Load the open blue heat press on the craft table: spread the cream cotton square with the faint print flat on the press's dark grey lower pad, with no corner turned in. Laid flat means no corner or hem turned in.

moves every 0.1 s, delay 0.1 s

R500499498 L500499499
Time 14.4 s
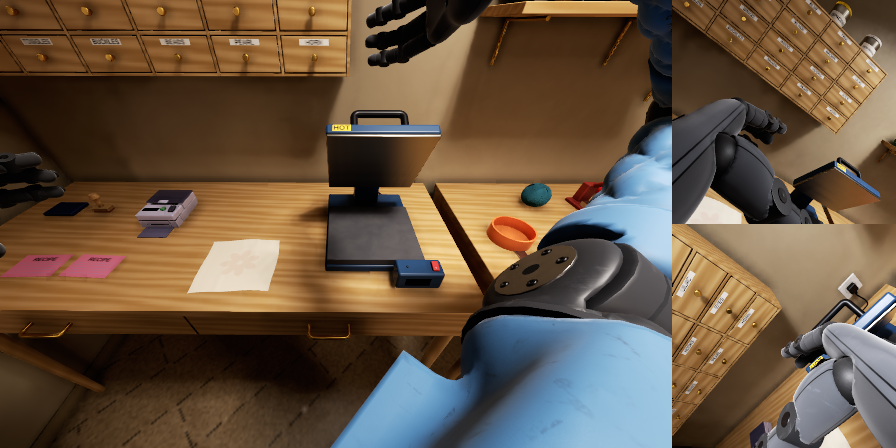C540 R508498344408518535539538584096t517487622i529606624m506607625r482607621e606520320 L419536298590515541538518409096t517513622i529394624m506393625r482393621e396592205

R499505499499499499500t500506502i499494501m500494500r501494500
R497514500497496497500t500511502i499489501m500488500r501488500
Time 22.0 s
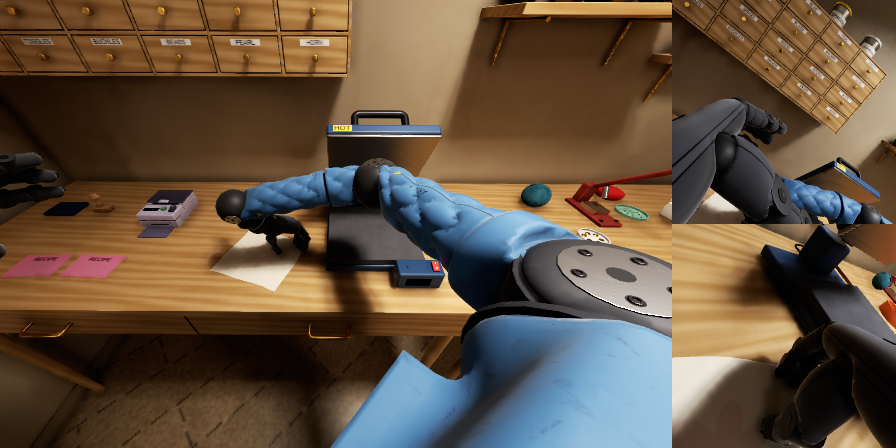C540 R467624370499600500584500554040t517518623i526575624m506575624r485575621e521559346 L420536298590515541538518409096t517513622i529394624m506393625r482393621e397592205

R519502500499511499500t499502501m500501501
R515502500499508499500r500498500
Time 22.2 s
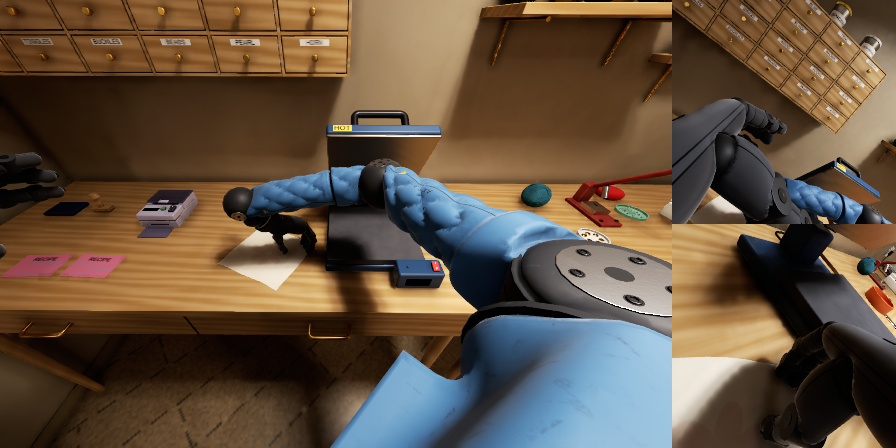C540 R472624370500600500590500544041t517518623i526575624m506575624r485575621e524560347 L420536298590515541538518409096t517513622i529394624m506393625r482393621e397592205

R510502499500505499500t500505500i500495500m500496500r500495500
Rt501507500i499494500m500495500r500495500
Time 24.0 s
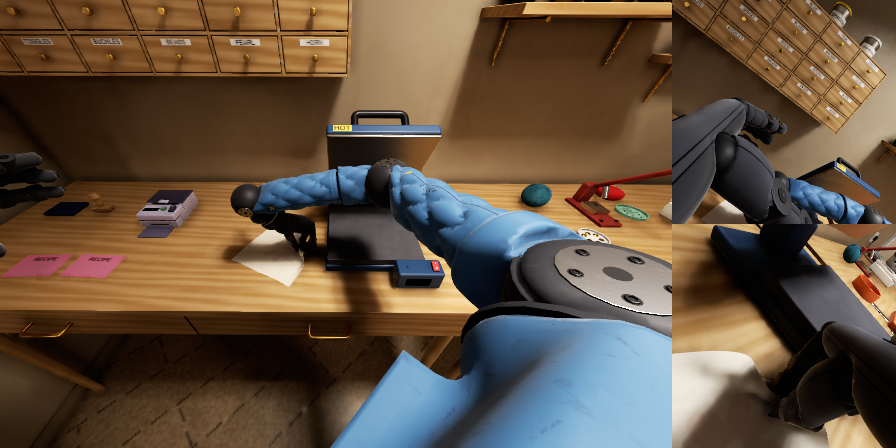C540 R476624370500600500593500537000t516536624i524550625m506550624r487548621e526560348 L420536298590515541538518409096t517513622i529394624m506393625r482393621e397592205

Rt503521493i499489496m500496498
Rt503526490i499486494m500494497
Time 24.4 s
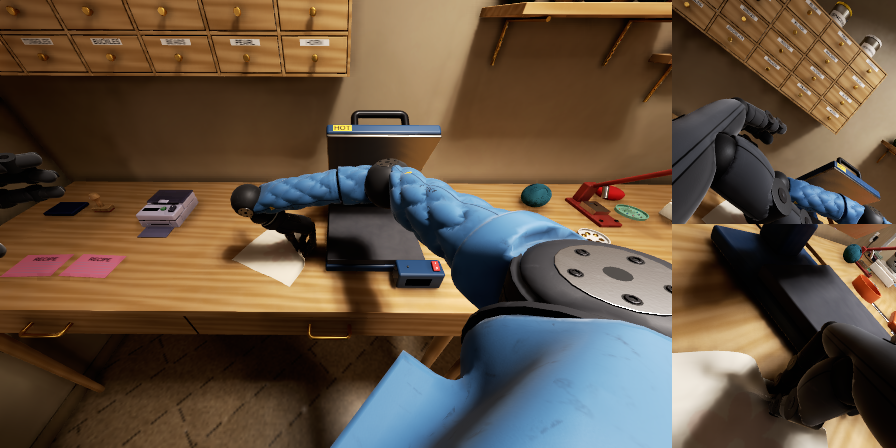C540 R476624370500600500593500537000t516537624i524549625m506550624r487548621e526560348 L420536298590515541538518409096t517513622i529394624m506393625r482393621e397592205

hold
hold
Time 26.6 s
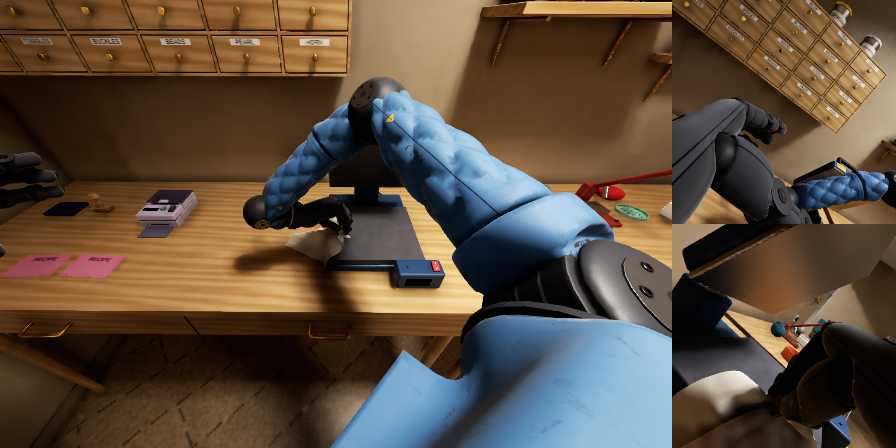C540 R505606370549585519579447531000t515538624i524549625m506550624r487548621e518527344 L420536298590515541538518409096t517513622i529394624m506393625r482393621e396592205

R497508499494500515500e523503508
R497506499494500517500e526502508
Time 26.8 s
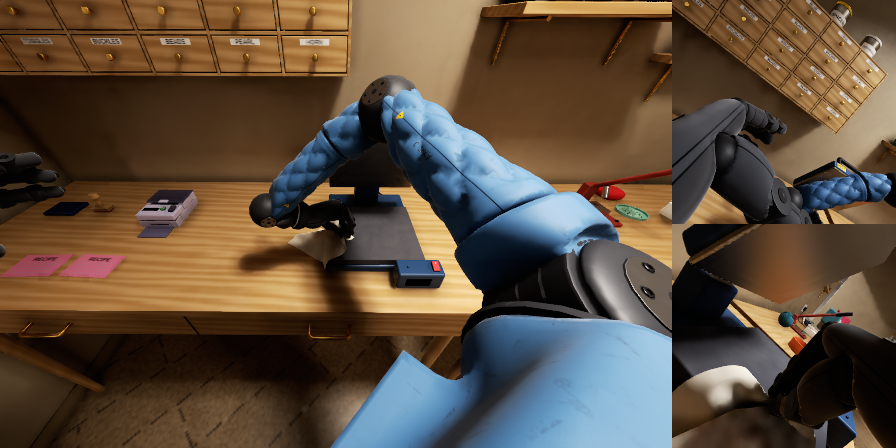C540 R505608370541590516584456533000t515538624i524549625m506550624r487548621e522527346 L420536298590515541538518409096t517513622i529394624m506393625r482393621e397592205

R499504499493500517500e528497506
R500501500493500517500e531500506
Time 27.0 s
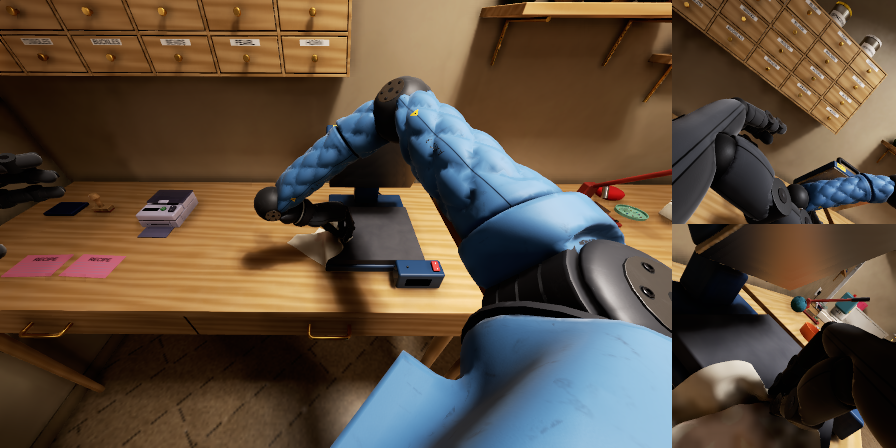C540 R504611370529595511588469535000t515538624i524549625m506550624r487548621e529527348 L420537298590515541538518409096t517513622i529394624m506393625r482393621e397592205

R501502500493500518500e537505506
R502502500493500516500e539513506
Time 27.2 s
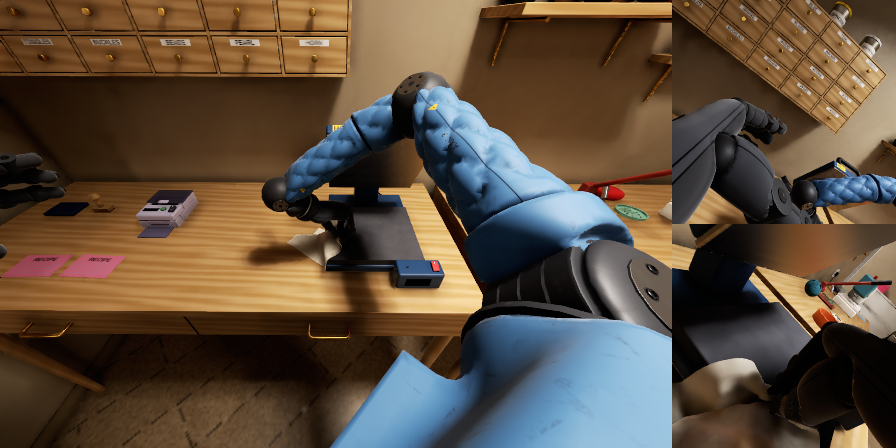C540 R503611370516598506592483536000t515538624i524550625m506550624r487548621e536526349 L420537298590515541538518409096t517513622i529394624m506393625r482393621e397593205

R502502499496500510500
R501501499
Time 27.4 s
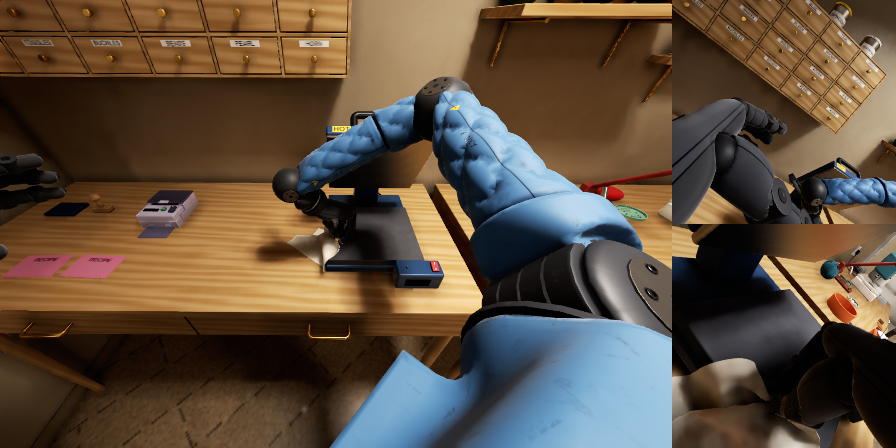C540 R502612370503600501593497537000t515538624i524550625m506550624r487548621e545529350 L420537298590515541538518409096t517513622i529394624m506393625r482393621e396593205

hold
hold
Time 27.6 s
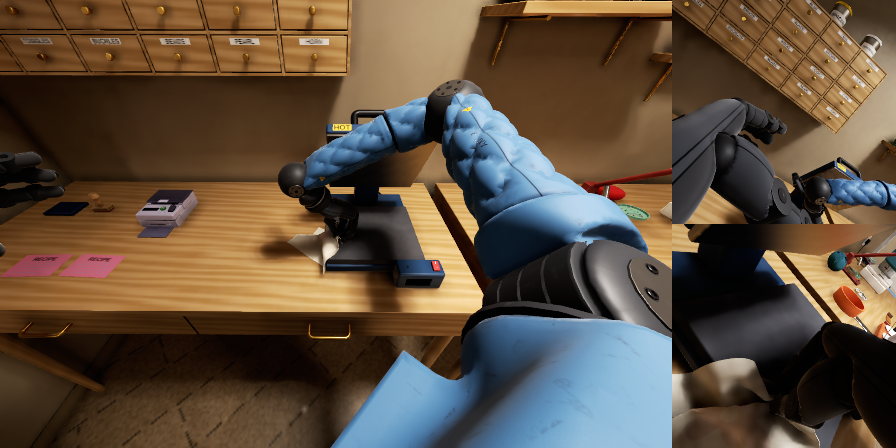C540 R503611370500600500593500537000t515538624i524550625m506550624r487548621e547529350 L420536298590515541538518409096t517513622i529394624m506393625r482393621e396592205

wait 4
R501501499
R503501499t503514495i500495498m500502499r499507502
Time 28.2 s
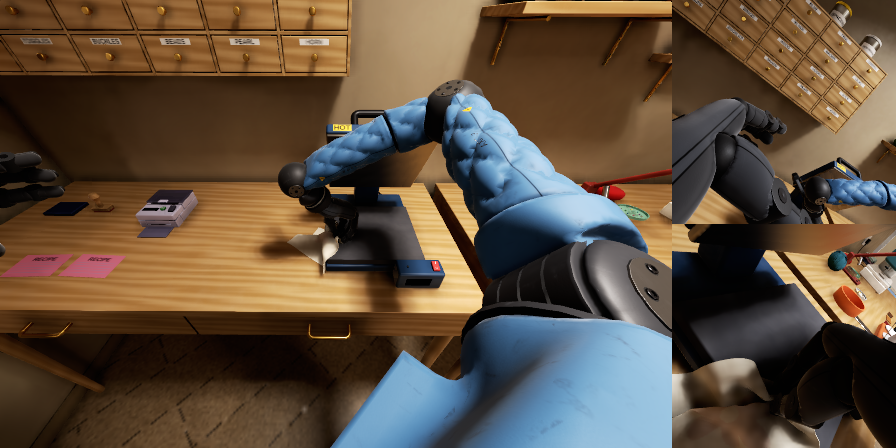C540 R503611370500600500593500537000t515538624i524550625m506550624r487548621e548529350 L420536298590515541538518409096t517513622i529394624m506393625r482393621e396592205

R505501499t502494499i501513501m500515501r499517502
R506501500t501480500i502523501m500520501r498526501
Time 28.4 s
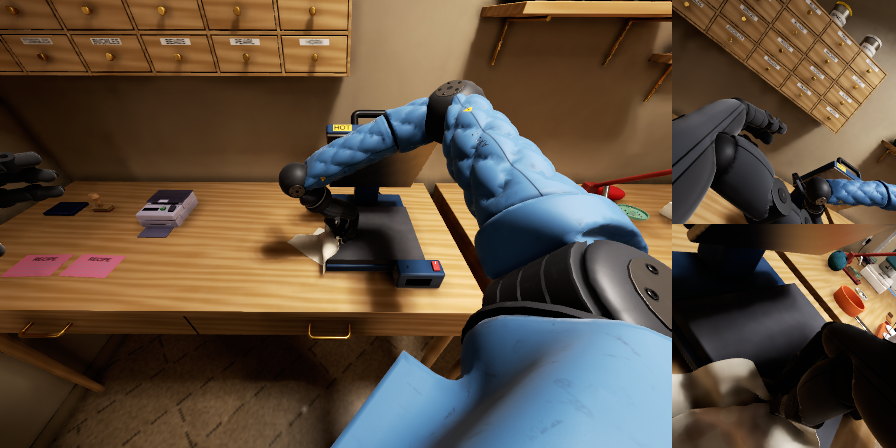C540 R503611370500600500593500537000t515539624i524551625m506552624r487551622e548529350 L420536298590515541538518409096t517513622i529394624m506393625r482393621e396592205

R506501500t501477500i502523500m500522500r498520500
R506501499t500482500i502523499m500517500r499509499
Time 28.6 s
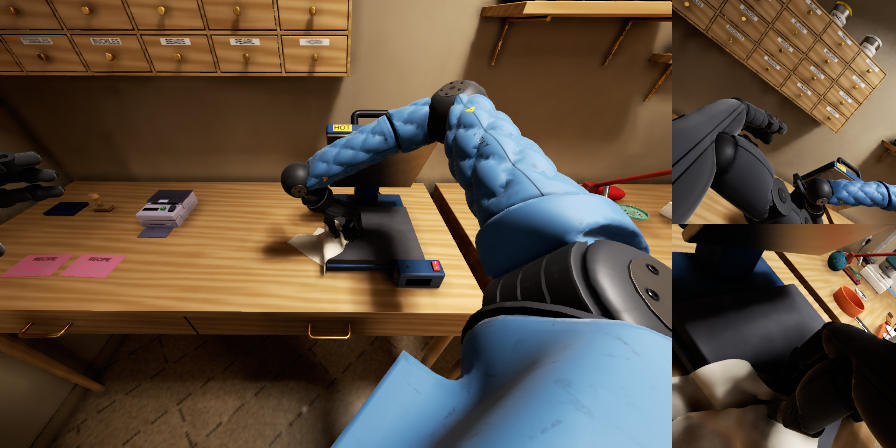C540 R504611370500600500593500537019t517528624i525563625m506565625r486568622e549529350 L420536298590515541538518409096t517513622i529394624m506393625r482393621e396592205

R506500499t500489499i502518498m500512499r499505499
R506500500i501513498m500508499
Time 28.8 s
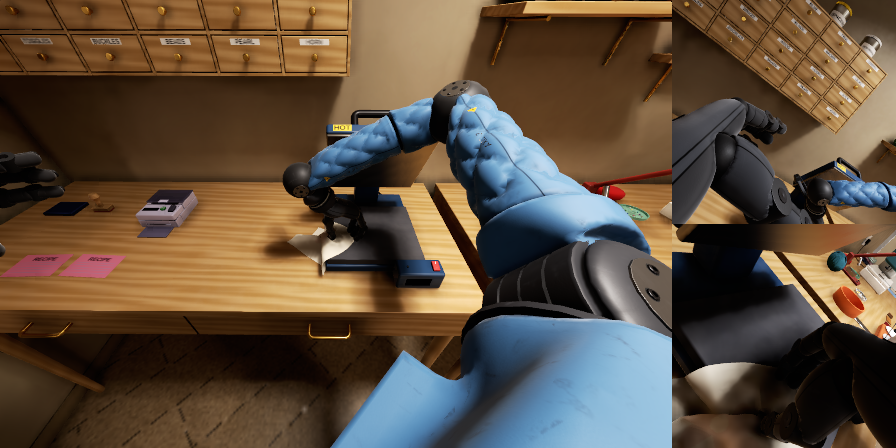C540 R505611370500600500593500537042t517517624i526576624m506576624r485573622e550529350 L420536298590515541538518409096t517513622i529394624m506393625r482393621e396592205

R506500500t500496499i500503500
R506499499t500503500m500503500r500500499
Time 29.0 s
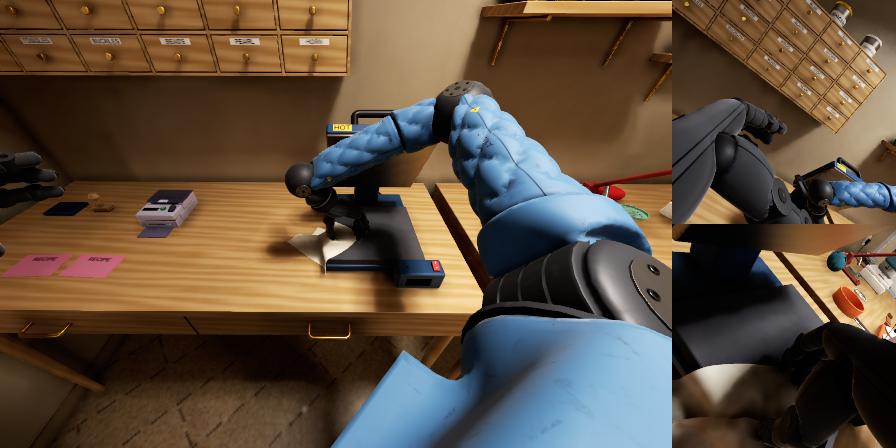C540 R506611370500600500593500537052t517513623i527584623m506580624r485576621e551529350 L420536298590515541538518409096t517513622i529394624m506393625r482393621e396592205

R506499499t501512500i499494502m500498501r500499500
R505499499t501520498i499491500m500495500
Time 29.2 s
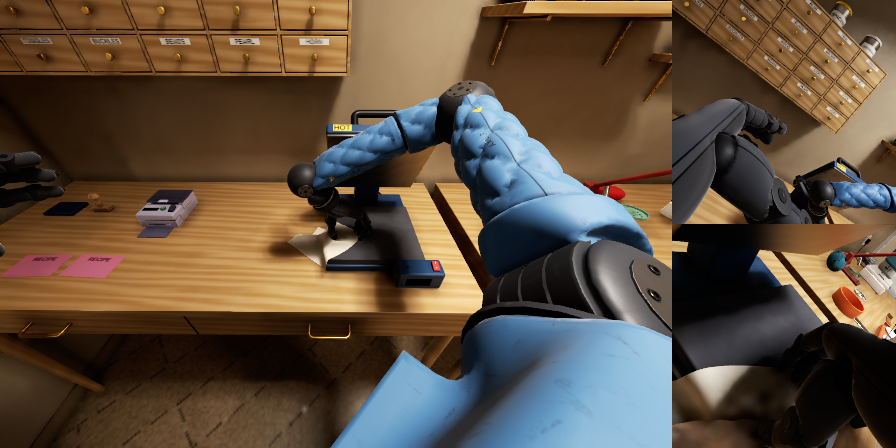C540 R508611370500600500593500537051t517515623i527582624m506582624r485576621e552529350 L420536298590515541538518409096t517513622i529394624m506393625r482393621e396592205

R505499499t502524495i499488499m500492499
R505500500t501516497r500499500
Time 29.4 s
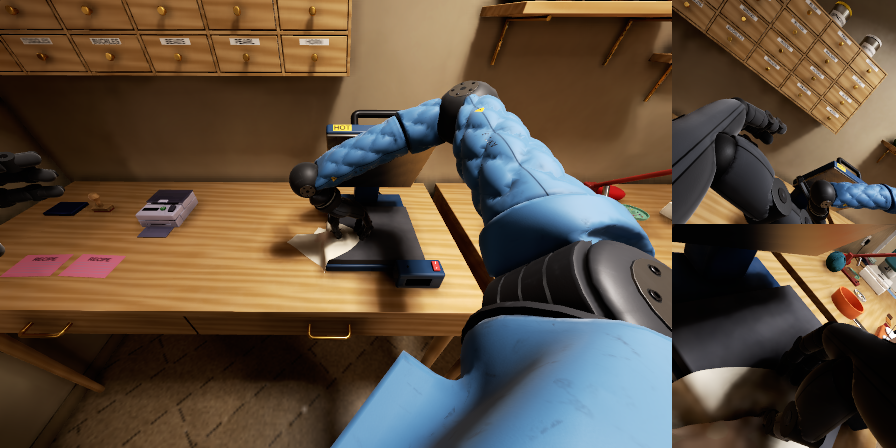C540 R509611370500600500593500537034t517527622i526576624m506578624r485575621e553529350 L420536298590515541538518409096t517513622i529394624m506393625r482393621e396592205

R506499500t500505499m500496500r500496500
R510499501t499497502i500500501m500498501r500495500
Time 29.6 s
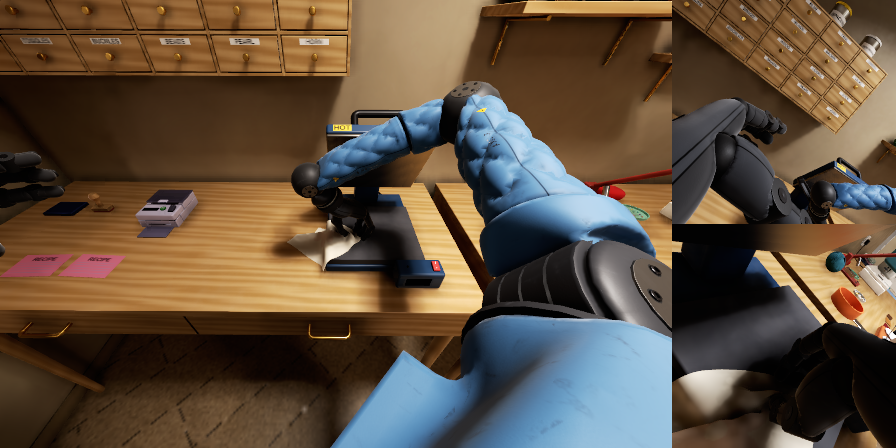C540 R510612371500600500593500537018t518538620i526570623m506574623r485575621e554530350 L420536298590515541538518409096t517513622i529394624m506393625r482393621e396592205

R516499503500499500500t499494502m500498501r500495500
R521499505500495500500t499494502i500502501r500496500
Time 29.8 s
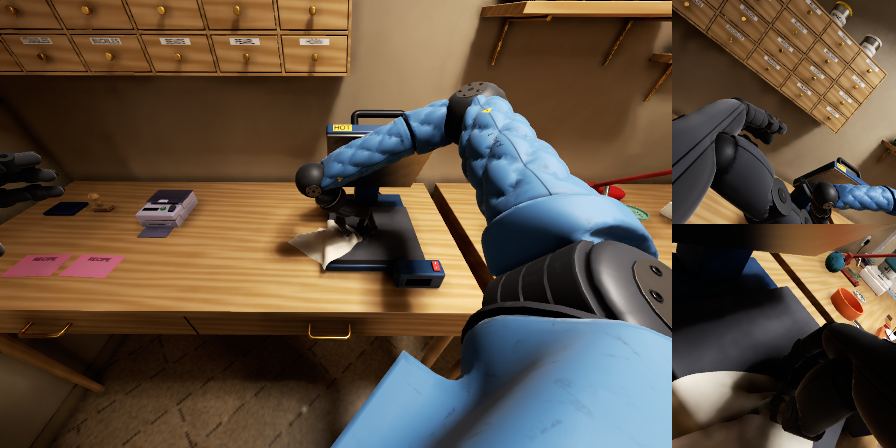C540 R512611371500600500593500537019t518536621i526570624m506572624r485571621e556530350 L420536298590515541538518409096t517513622i529394624m506393625r482393621e396592205

R523499506500491500500r500497500
R524499507500488500500t500497501
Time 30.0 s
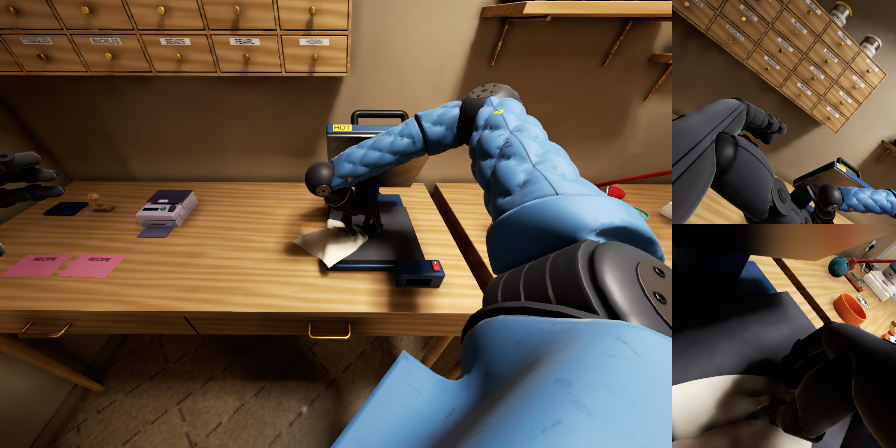C540 R517611373500600500591500542022t517532622i526570624m506571624r485569621e561530349 L420536298590515541538518409096t517513622i529394624m506393625r482393621e396592205

R524499508500486500500t500498501i500502500
R523499508500486500500t500498501
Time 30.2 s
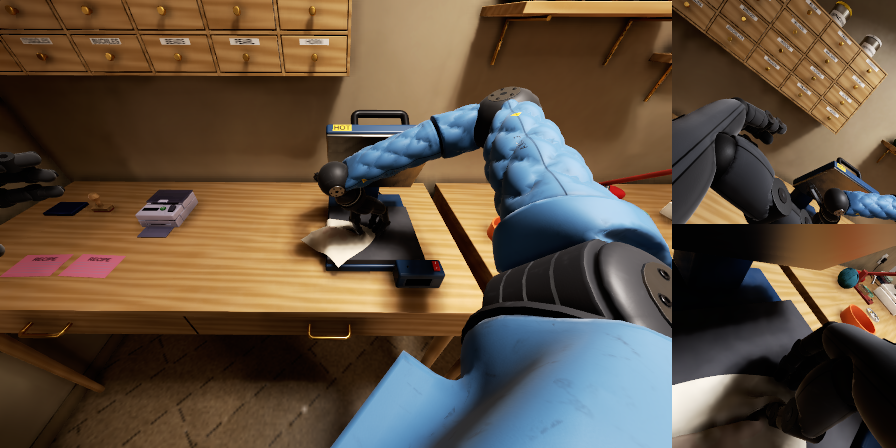C540 R522611374500600500586500551024t517530622i526570624m506571624r486568621e568531348 L420536298590515541538518409096t517513622i529394624m506393625r482393621e396592205

R523499508500486500500
R523500509500486500500t500499500
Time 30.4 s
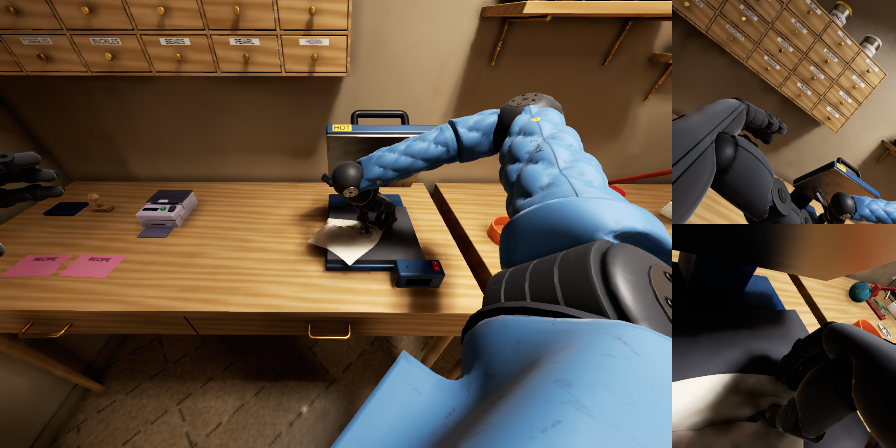C540 R527611376500600500580500560026t517529623i526572624m506571624r486567621e575533346 L420536298590515541538518409096t517513622i529394624m506393625r482393621e396592205

R523500509500486500500t500499500
R522500509500487499500
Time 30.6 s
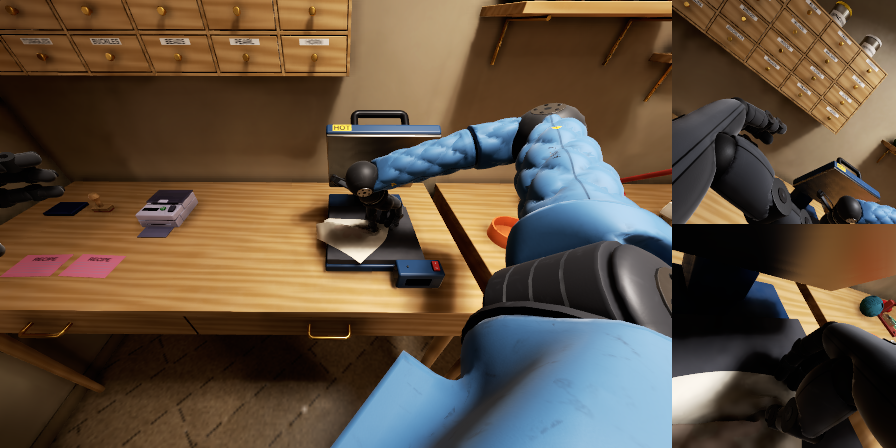C540 R532611379500600500573500568027t517528623i526572624m506571624r486567621e583536343 L420536298590515541538518409096t517513622i529394624m506393625r482393621e396592205

R520500509500488499500
R517500507501490500500
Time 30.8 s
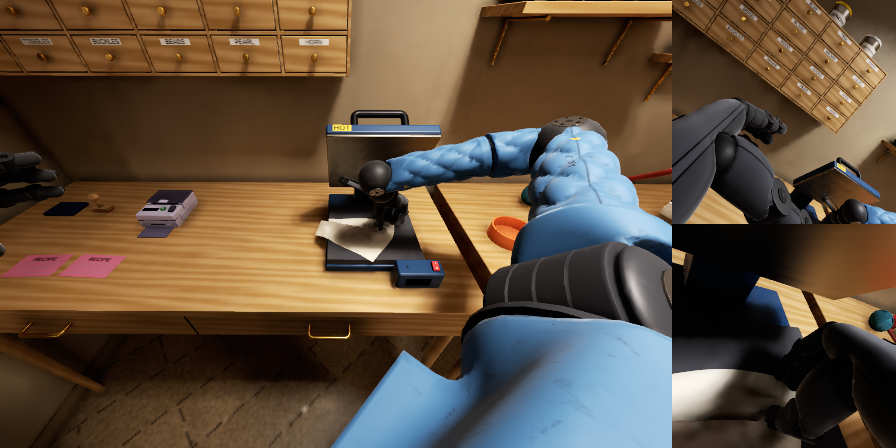C540 R537611381500600499566500575027t517528623i526572624m506571624r486567621e590539339 L420536298590515541538518409096t517513622i529394624m506393625r482393621e396592205

R513500505501492500500
R507500502
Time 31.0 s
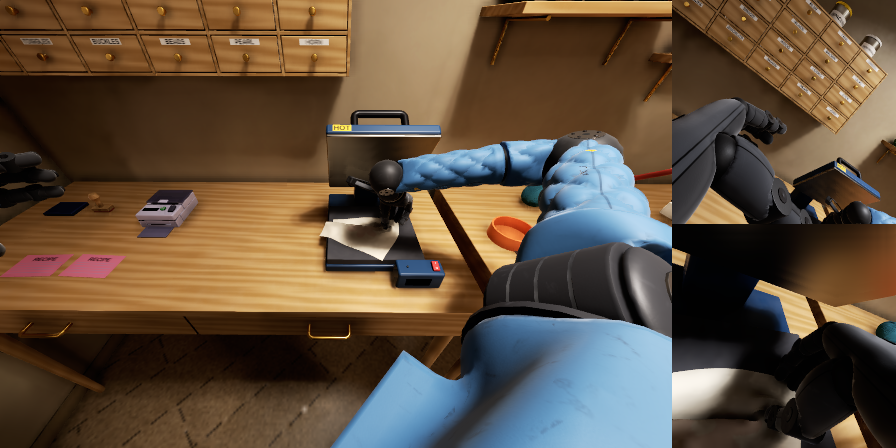C540 R540611383500600500560500580027t517528623i526572624m506571624r486567621e595543336 L420536298590515541538518409096t517513622i529394624m506393625r482393621e396592205

Ri500501500
hold
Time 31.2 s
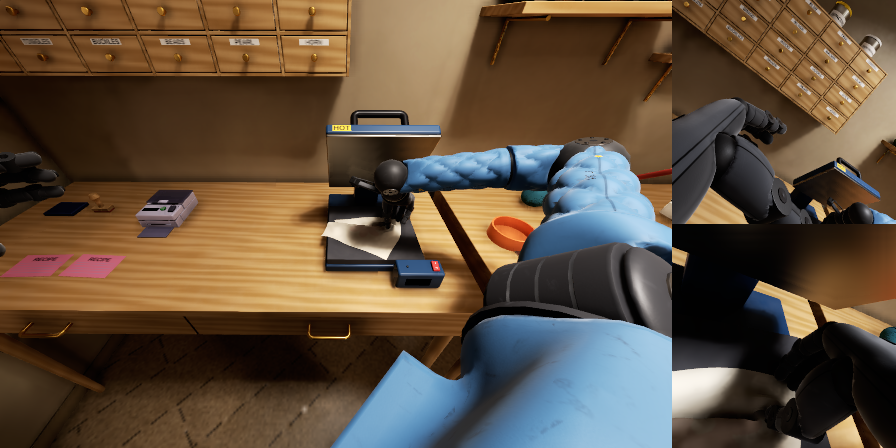C540 R541611383500600500558500581028t517528623i526572624m506571624r486567621e598545334 L420536298590515541538518409096t517513622i529394624m506393625r482393621e396592205

hold
R498493499500499500500t500499500
R495487498500497500500t500497501m500501501r500502500
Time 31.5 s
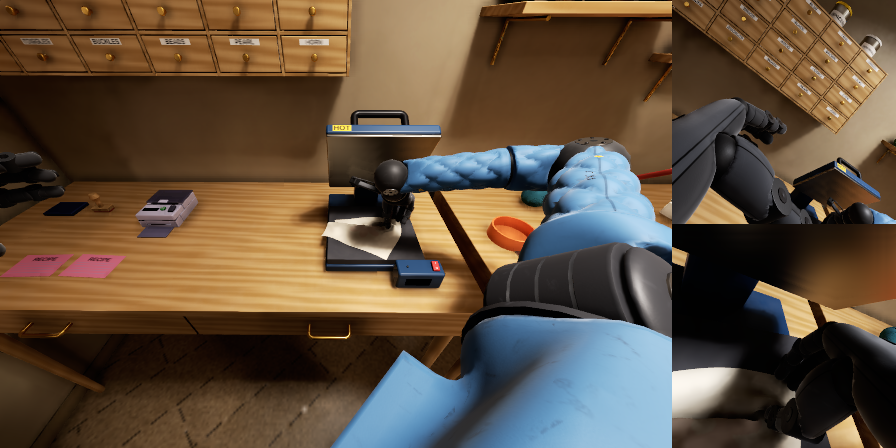C540 R541611383500600500558500581028t517528623i526573624m506571624r486567621e598545334 L420536298590515541538518409096t517513622i529394624m506393625r482393621e396592205

R489486497500492500500t500494501i500502501m500502501r500505500
R484489495500487500500t500492500m500503500r499507500
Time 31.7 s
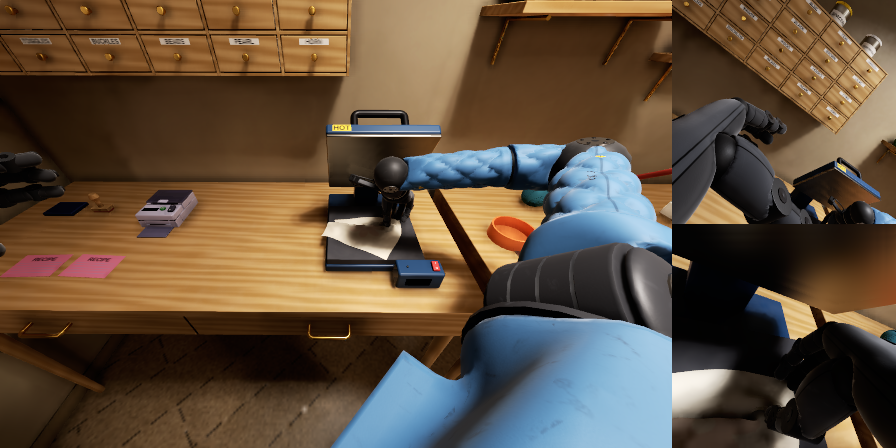C540 R540609383500600500556500583029t517527623i526573624m506572624r486568621e598545334 L420536298590515541538518409096t517513622i529394624m506393625r482393621e396592205

R480493495501484500500
R479496495501484500500
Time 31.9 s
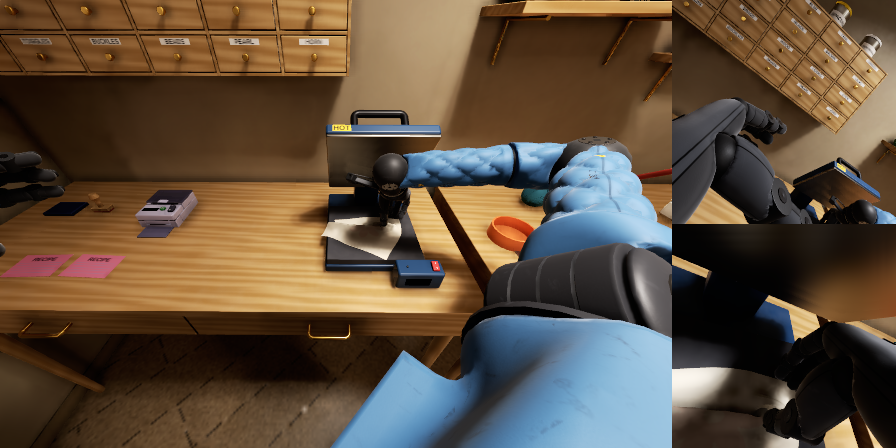C540 R536607382500600500548500588035t517523624i526574625m506573625r485572621e598545334 L420536298590515541538518409096t517513622i529394624m506393625r482393621e396592205

R479498494500484500500t500498500m500501500e494498504
R478499494500484500500e494501504 Le500501502
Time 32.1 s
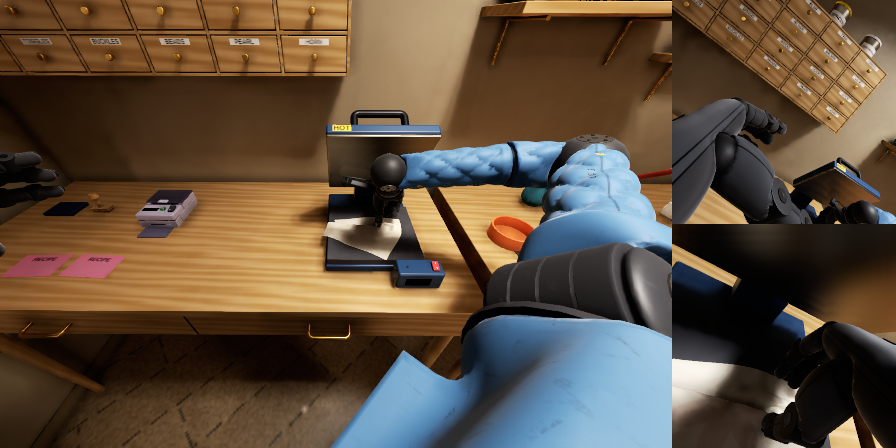C540 R532606381501600500537499593039t517519623i526575625m506575624r485575621e597544335 L420536298590515541538518409096t517513622i529394624m506393625r482393621e396592205

R479500495500484500500
R480501494500484500500
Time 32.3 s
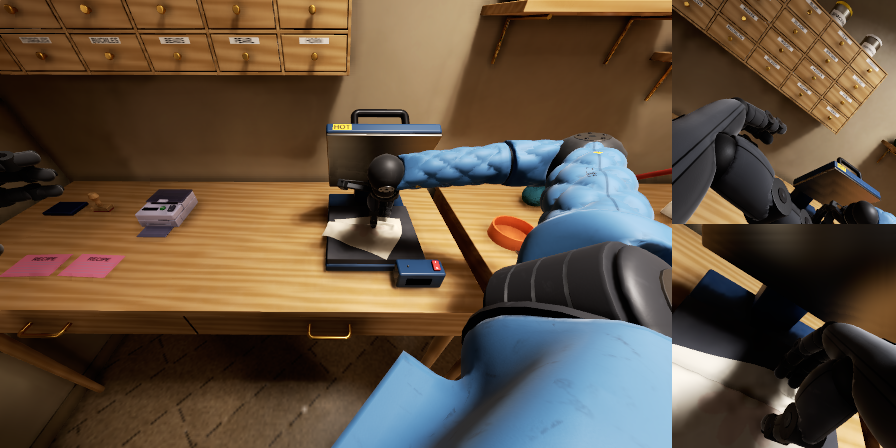C540 R527606380501600500525499597040t517519624i526575625m506575624r485575621e596544335 L420536298590515541538518409096t517513622i529394624m506393625r482393621e396592205

R482503495500489501500
R487506496500494501500
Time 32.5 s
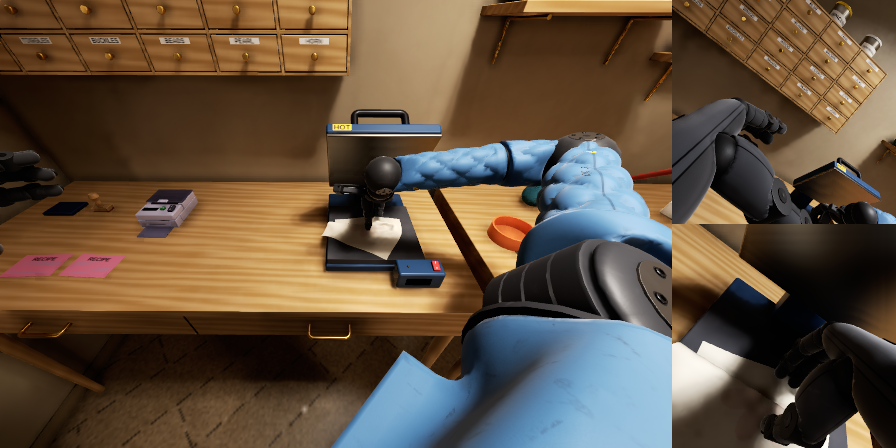C540 R522607379501600500512500599040t517518624i526575625m506575624r485575621e595544336 L420536298590515541538518409096t517513622i529394624m506393625r482393621e396592205

R493507498
R497507498500499500500
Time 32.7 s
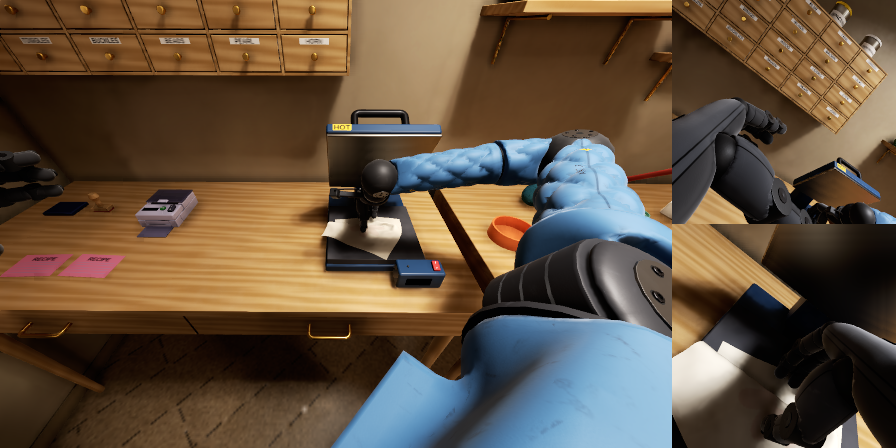C540 R519608379501600500507500600040t517518624i526575625m506575624r485575621e593543337 L420536298590515541538518409096t517513622i529394624m506393625r482393621e396592205

hold
hold
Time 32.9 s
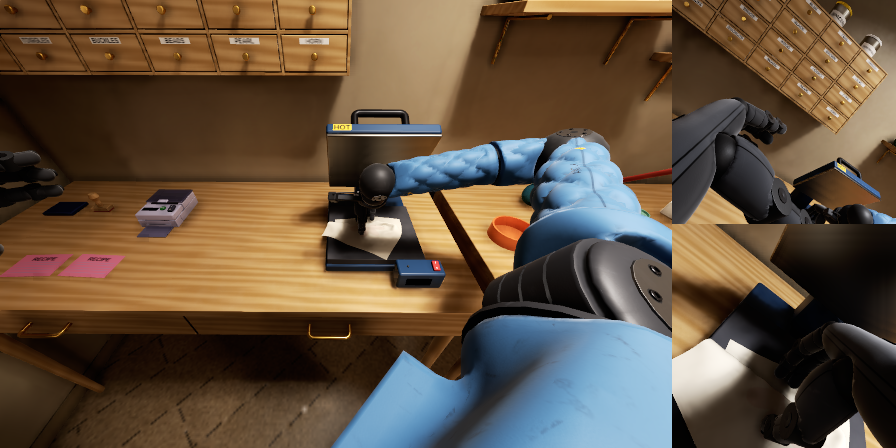C540 R518610378501600500507500600040t517518624i526575625m506575624r485575621e592543338 L420536298590515541538518409096t517513622i529394624m506393625r482393621e396592205

hold
hold
hold
